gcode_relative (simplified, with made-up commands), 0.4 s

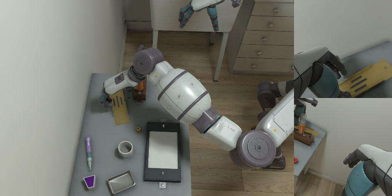R 598 65 177, 0 0 -100, 100 0 0, 119, tips 21 -14 152, 30 130 154, 6 130 155. L 863 422 53, 0 0 -100, -91 -42 0, 45, tips 21 -25 153, 34 -91 154, 9 -91 154. Base. Camera 608 1097 1054, 12 -57 -81, -98 -20 0

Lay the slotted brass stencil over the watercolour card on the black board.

T2 G91 G1 X2.2 Y-6.3 Z-19.2 A-0.5 B-0.1 C0.0 S45.2
